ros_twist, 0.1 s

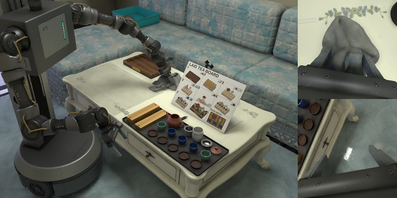R 558 -189 547, 47 14 -87, 13 -99 -9, 110. L 572 638 493, 36 27 -89, 63 -78 2, 81. Base. Camera 1032 -1146 1505, -28 79 -54, 94 33 0

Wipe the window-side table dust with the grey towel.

right_twist: {linear: {x: 0.000, y: 0.000, z: 0.000}, angular: {x: 0.00, y: 0.00, z: 0.00}}
right_gripper: {position: 0.110}
left_twist: {linear: {x: -0.006, y: 0.006, z: -0.064}, angular: {x: 0.04, y: -0.07, z: 0.01}}
left_gripper: {position: 0.077}
cmd_vel: {linear: {x: 0.000, y: 0.000}, angular: {z: 0.00}}
